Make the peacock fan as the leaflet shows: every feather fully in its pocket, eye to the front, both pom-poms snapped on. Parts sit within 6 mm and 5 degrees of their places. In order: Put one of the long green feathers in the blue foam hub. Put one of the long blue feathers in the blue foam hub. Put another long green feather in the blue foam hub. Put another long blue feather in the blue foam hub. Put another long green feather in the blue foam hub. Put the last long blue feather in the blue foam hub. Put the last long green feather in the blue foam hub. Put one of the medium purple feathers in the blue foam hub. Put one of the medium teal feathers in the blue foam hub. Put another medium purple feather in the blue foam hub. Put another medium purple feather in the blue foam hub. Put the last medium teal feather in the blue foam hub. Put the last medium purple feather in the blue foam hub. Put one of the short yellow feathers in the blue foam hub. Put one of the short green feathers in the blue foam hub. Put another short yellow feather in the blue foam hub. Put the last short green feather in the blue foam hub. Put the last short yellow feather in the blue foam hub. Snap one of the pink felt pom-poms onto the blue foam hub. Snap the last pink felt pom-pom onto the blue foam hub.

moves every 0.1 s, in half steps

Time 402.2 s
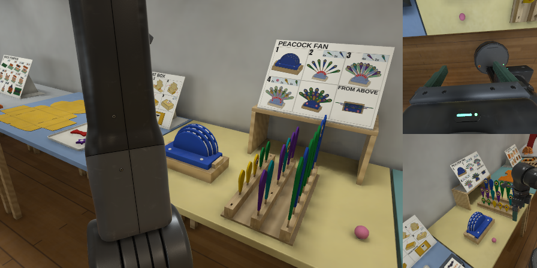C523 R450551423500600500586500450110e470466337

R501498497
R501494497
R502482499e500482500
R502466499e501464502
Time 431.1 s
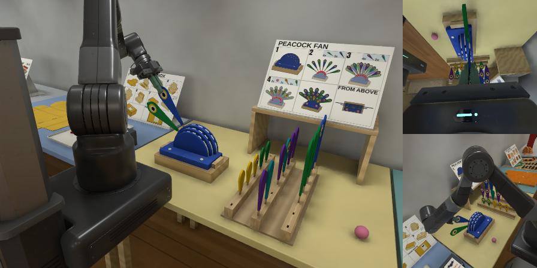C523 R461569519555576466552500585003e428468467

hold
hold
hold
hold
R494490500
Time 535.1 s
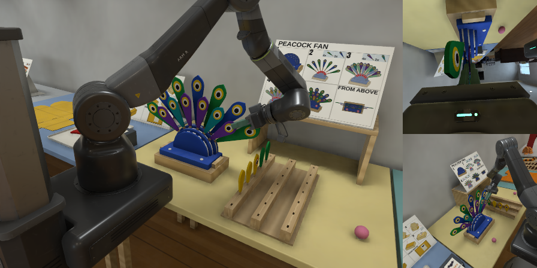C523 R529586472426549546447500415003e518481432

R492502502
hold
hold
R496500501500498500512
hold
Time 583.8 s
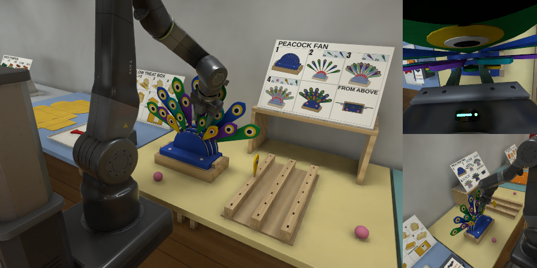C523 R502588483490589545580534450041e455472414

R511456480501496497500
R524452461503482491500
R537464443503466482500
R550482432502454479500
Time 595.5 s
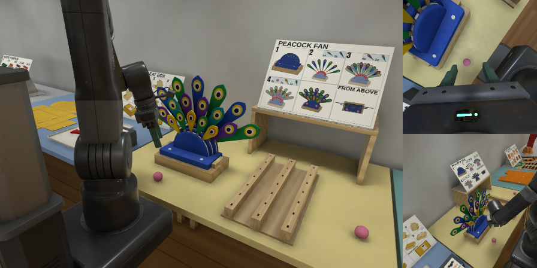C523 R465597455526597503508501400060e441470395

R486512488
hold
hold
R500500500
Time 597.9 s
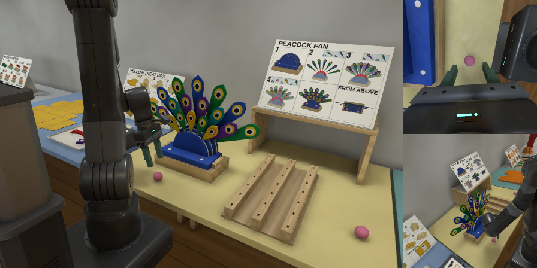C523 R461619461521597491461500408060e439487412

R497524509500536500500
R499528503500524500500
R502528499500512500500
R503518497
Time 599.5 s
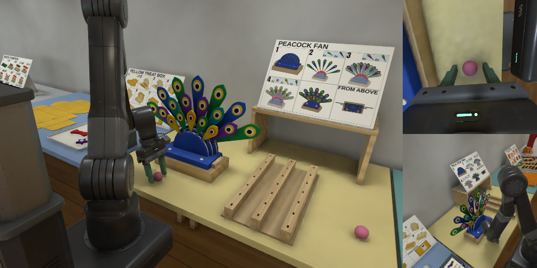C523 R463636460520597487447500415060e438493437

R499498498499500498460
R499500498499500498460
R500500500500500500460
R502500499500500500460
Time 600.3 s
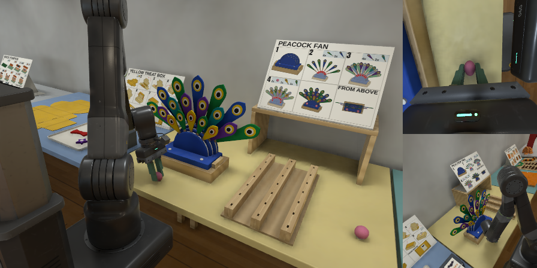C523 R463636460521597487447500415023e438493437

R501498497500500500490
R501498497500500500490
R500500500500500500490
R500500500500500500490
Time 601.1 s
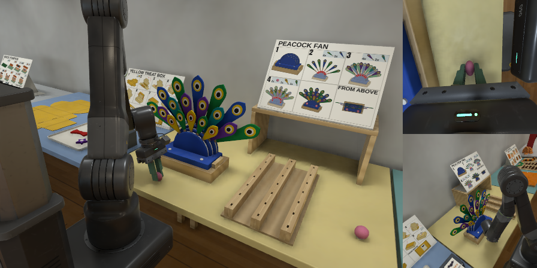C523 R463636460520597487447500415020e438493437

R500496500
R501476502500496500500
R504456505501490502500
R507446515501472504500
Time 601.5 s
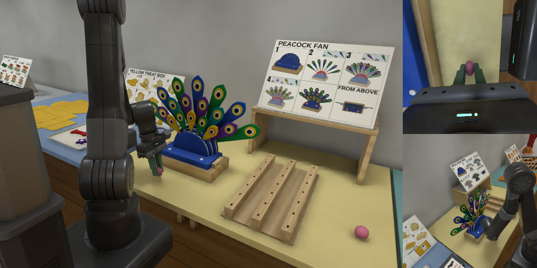C523 R463629461520597489452500412020e439491430

R510446526500454506500
R510452532500444506500
R509458537502440506500
R506462540502440506500
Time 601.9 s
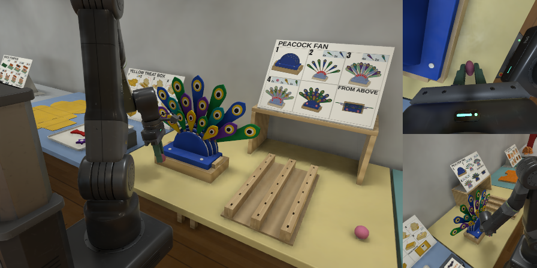C523 R465619469518598498493499400020e440488418

R504464541501440504500
R503466543503438501500
R505468542502438499500
R507470544504440499500
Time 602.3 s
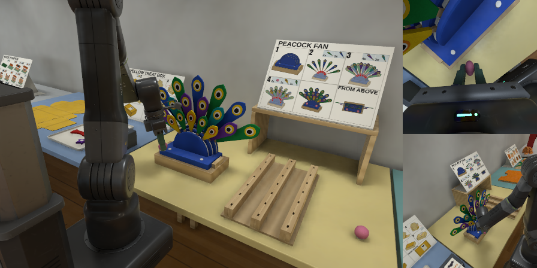C523 R466612478516598507538500408020e441487413

R509472543504440499500
R512476540503440497500
R515480535505444494500
R516490531505450494500
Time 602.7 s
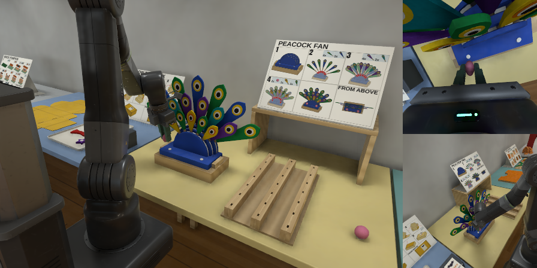C523 R468607487514598517574501432020e442487412

R515500522503460495500
R513512515503472495500
R507518508501484497500
R503512503
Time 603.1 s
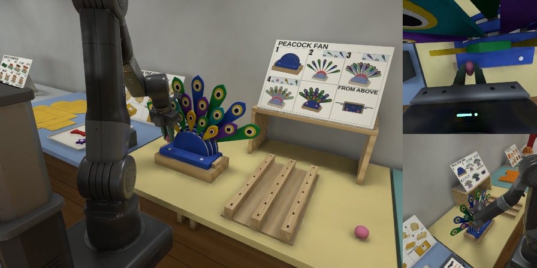C523 R471610490513597520585500447020e443487416

R502504499502498499500
hold
R499498498500500500500
hold
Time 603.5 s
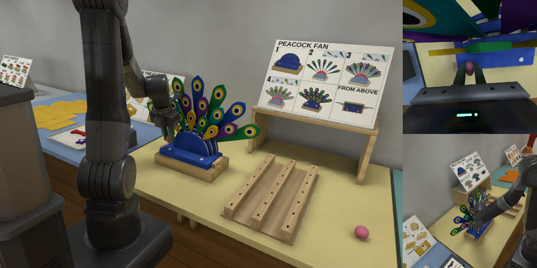C523 R471610490513597521585500447020e443487416

hold
R499514498
R499526498
R497530499
R497524499
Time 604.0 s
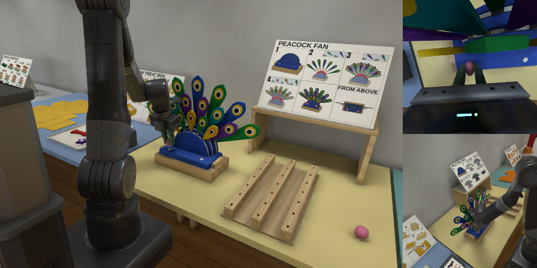C523 R470614489513597521585500447020e443488420

R500518500
R503512503
R505508503
R503506503500500500490
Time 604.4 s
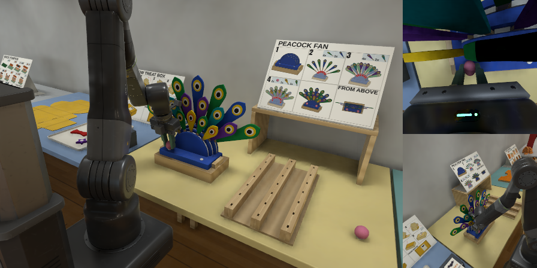C523 R471617490513597521585500447025e443489424

R503514501500500500490
R501522502500500500490
R501522502500500500490
R501522502499500503490
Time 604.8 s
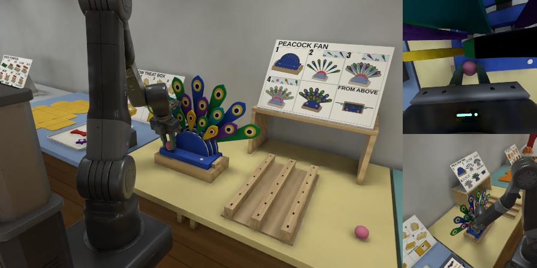C523 R471618490513597521585500447031e443489424

R503522501499500503490
R503522501498500501490
R503522501498500501490
hold
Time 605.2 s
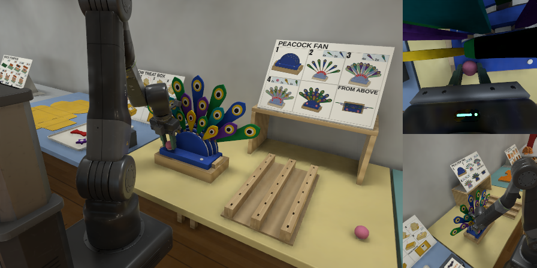C523 R471618490513597521585500448034e443489424

hold
R500514500
R500506500
R500500500
R502494499
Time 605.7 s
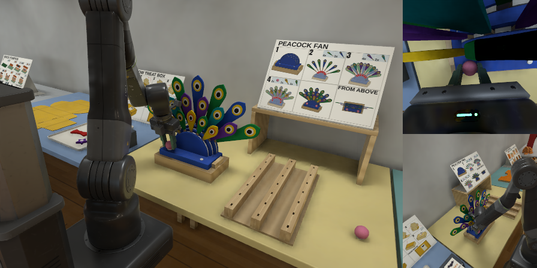C523 R471618490513597521585500448034e443489424

hold
hold
R500496500
R500500500502500499512
hold
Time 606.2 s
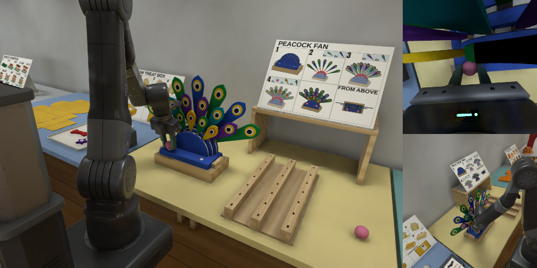C523 R471618490513597521585500448034e443489424

hold
hold
hold
hold
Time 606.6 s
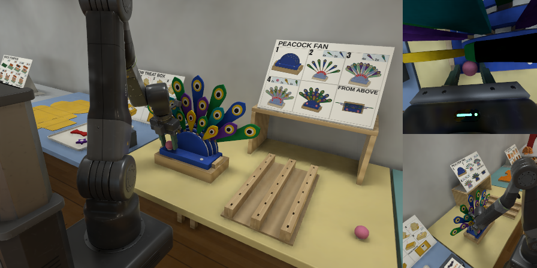C523 R471618490513597521585500448046e443489424

R499496498
R498478494
R496460489
R508452479
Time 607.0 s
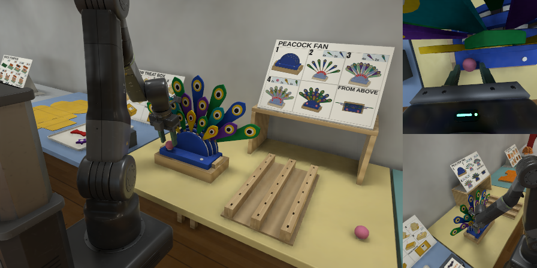C523 R470612488513597521585500447046e443488419

R526454469
R553464454
R575474443
R588486439
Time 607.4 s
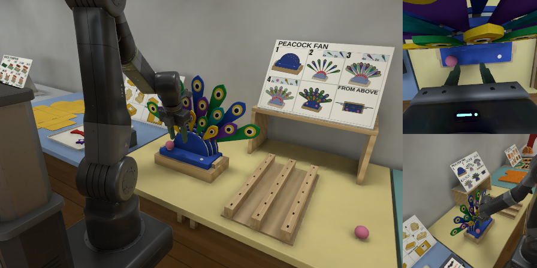C523 R483605478513597521585501448046e443486406

R594492438
R596498439
R598500438
R599504440
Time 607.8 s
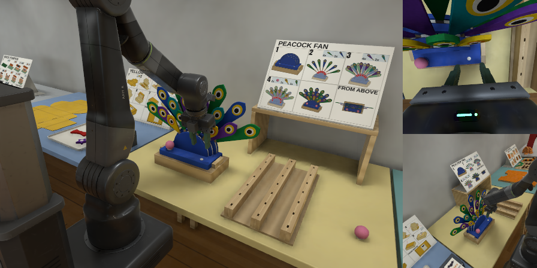C523 R504604465512597522585501448046e446486405

R599506440
R599510440
R599512440497502499514
R597512443
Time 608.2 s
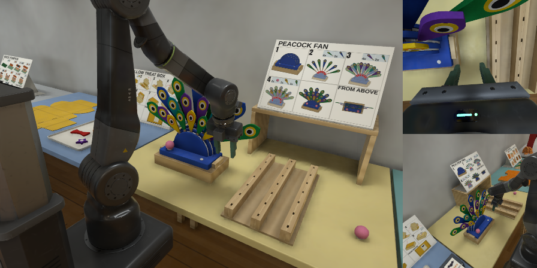C523 R525606453512597521585501447046e455487409

R597512441
R597514441
R596516439
R596516439
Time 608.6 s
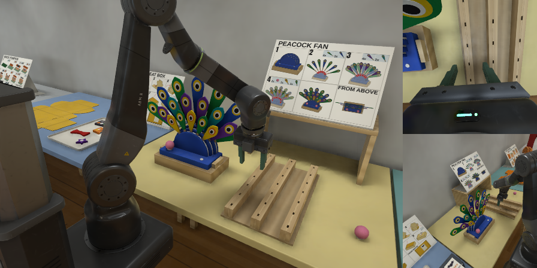C523 R546609440513597521585500447060e469490412

R596516437
R594516438500500500500
R591514436
R589514435
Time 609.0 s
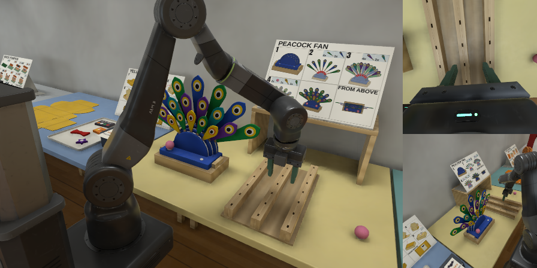C523 R567612426512597521585501447060e486496411

R589514435
R589514435
R588514433
R586516432
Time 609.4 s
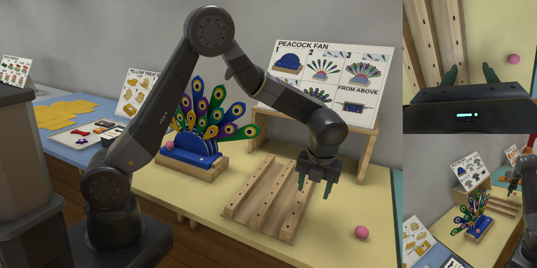C523 R587616412512597521585501447060e502505406

R586516432
R586518434
R582518435
R572520442
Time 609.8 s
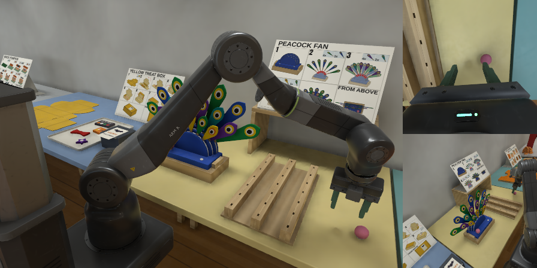C523 R606620398512597521585501447060e517516400

R561520452
R542522468
R526520482
R511512495
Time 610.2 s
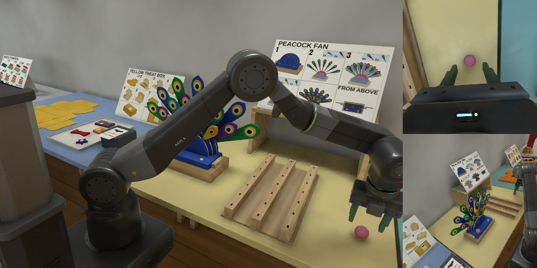C523 R615625392512597521585501447060e525526396

hold
R498498501
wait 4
R496496501
hold
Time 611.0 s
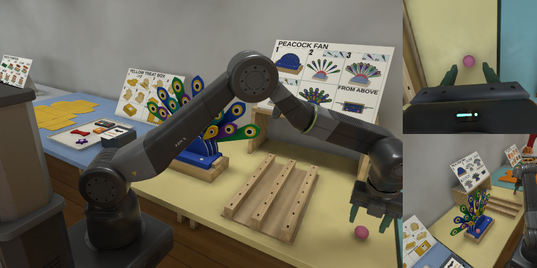C523 R615625392513597521585500447060e526526396

hold
hold
R499514503
R500528506
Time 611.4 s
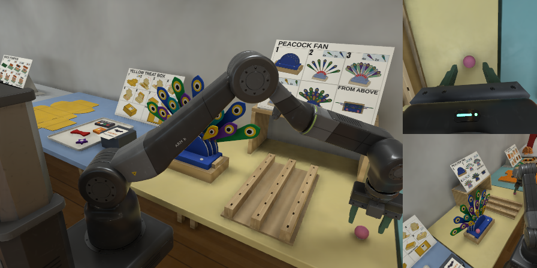C523 R615627392512597521585500447060e526526396

R500536508
R500536508
R500532508
R502524506
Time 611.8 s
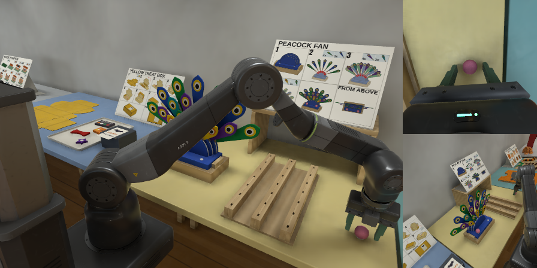C523 R615635394512597521585500447060e529530397

R499512503
hold
R498496501
R500498500499498498460
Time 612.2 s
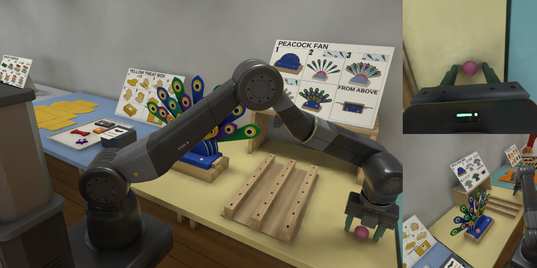C523 R615636394513597521585500447060e529531398

R498498501499498498460
R497498499500500500460
R497496499500500500460
R497498499500500500463
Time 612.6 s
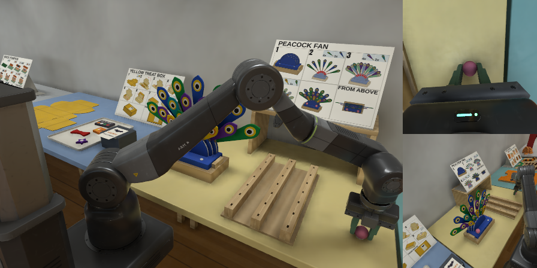C523 R615636394513597521585500448031e529531398

R498498501
hold
hold
hold
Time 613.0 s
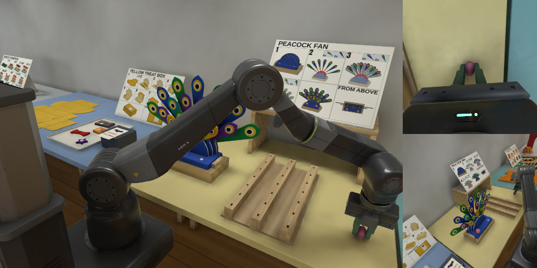C523 R615636394513597521585500448020e529531398

hold
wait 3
R494478502
R486460509
R463454528
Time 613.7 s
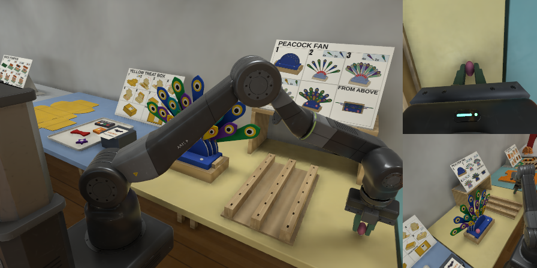C523 R614632395513597521585500448020e527528398

R437460547
R420462560
R410468568
R406474569
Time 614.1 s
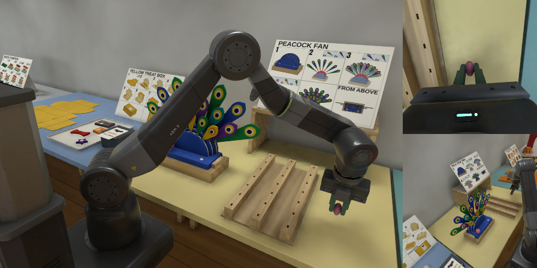C523 R598624407513597520585499448020e514514404

R406476569
R406478569
R404480569
R404480568
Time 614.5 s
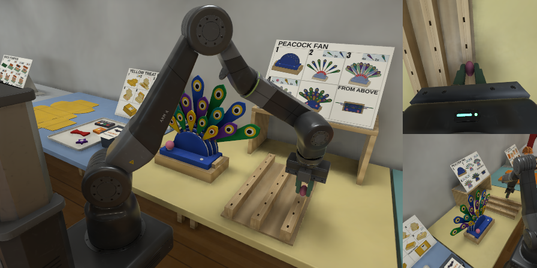C523 R578620422513597520585499448020e499503410

R404480568
R404480568
R403478566
R401478564
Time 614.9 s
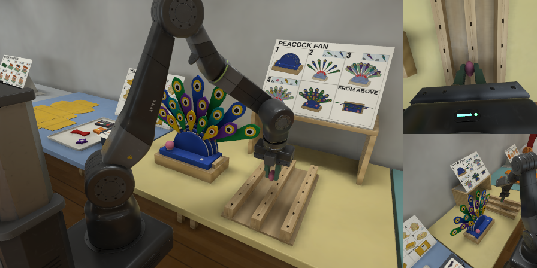C523 R557615437513597520585499448020e482495414

R400478562
R400478562
R401478560
R399480560
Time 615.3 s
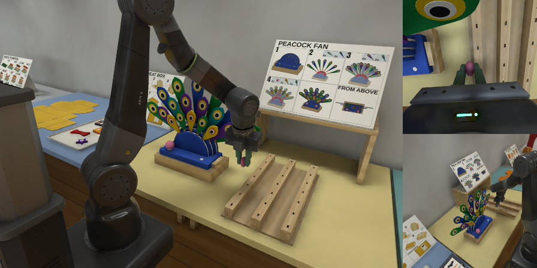C523 R535611450513597520585499448020e465490414

R399482560
R399484560
R403488557
R415496551
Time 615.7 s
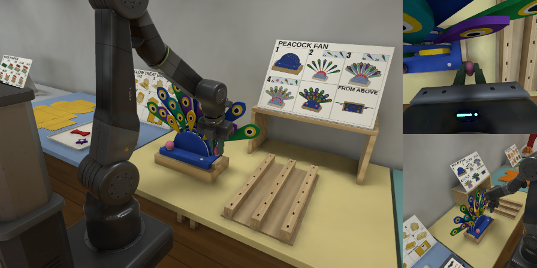C523 R514608463513597520585499448020e452487411

R431502542
R453510529
R472516517
R488512508
